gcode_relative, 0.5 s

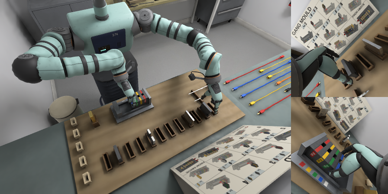R 479 -34 80, 0 -2 -100, 100 1 0, 35, tips 13 7 104, 13 72 105, 5 38 53. L 674 276 93, 0 0 -100, -100 -1 0, 53, tips 13 5 105, 13 -84 106, 5 -36 63. Camera 864 -145 646, -53 26 -81, 45 89 -1

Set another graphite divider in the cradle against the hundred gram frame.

T1 G91 G1 X0.1 Y0.2 Z-0.5 A0.0 B0.0 C0.0 S20.5
T1 M100 (thumb) -1.6 -13.1 1.9
T1 M100 (index) -1.0 12.8 2.2
T2 G91 G1 X-0.5 Y-0.7 Z-14.6 A0.0 B0.0 C0.0 S45.1
T2 M100 (thumb) -0.1 -8.9 0.0
T2 M100 (index) -0.1 6.5 0.0
